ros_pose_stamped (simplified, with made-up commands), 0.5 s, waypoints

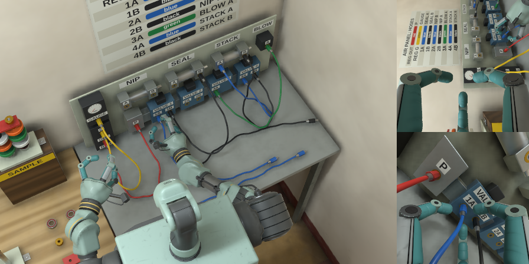R 668 -146 71, 99 11 -5, 12 -93 34, 43, tips 0 -30 133, 25 14 132, -25 15 132. L 472 85 306, 83 -56 0, -26 -38 -89, 41, tips 0 29 132, 25 -14 132, -25 -14 133. Base. Camera -351 115 1761, 47 -19 -86, -38 -92 -1
right_pose: {position: {x: 0.6681, y: -0.1459, z: 0.0712}, orientation: {x: 0.705, y: 0.164, z: 0.685, w: 0.082}}
right_gripper: {position: 0.0426}
right_thumb: {thumb_x: 0.0000, thumb_y: -0.0295, thumb_z: 0.1331}
right_index: {index_x: 0.0251, index_y: 0.0143, index_z: 0.1323}
right_middle: {middle_x: -0.0255, middle_y: 0.0148, middle_z: 0.1324}
left_pose: {position: {x: 0.4717, y: 0.0852, z: 0.3060}, orientation: {x: -0.472, y: 0.528, z: -0.684, w: 0.173}}
left_gripper: {position: 0.0413}
left_thumb: {thumb_x: 0.0000, thumb_y: 0.0286, thumb_z: 0.1325}
left_index: {index_x: 0.0248, index_y: -0.0141, index_z: 0.1325}
left_middle: {middle_x: -0.0251, middle_y: -0.0142, middle_z: 0.1328}
base: {forward: 0.0000, left: 0.0000, turn_left: 0.000}

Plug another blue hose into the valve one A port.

right_pose: {position: {x: 0.6623, y: -0.1468, z: 0.0709}, orientation: {x: 0.705, y: 0.161, z: 0.685, w: 0.089}}
right_gripper: {position: 0.0425}
right_thumb: {thumb_x: 0.0000, thumb_y: -0.0288, thumb_z: 0.1328}
right_index: {index_x: 0.0253, index_y: 0.0145, index_z: 0.1326}
right_middle: {middle_x: -0.0253, middle_y: 0.0144, middle_z: 0.1325}
left_pose: {position: {x: 0.4729, y: 0.0849, z: 0.3057}, orientation: {x: -0.472, y: 0.528, z: -0.684, w: 0.173}}
left_gripper: {position: 0.0415}
left_thumb: {thumb_x: 0.0000, thumb_y: 0.0293, thumb_z: 0.1323}
left_index: {index_x: 0.0242, index_y: -0.0151, index_z: 0.1323}
left_middle: {middle_x: -0.0242, middle_y: -0.0134, middle_z: 0.1314}
base: {forward: 0.0000, left: -0.0003, turn_left: 0.000}
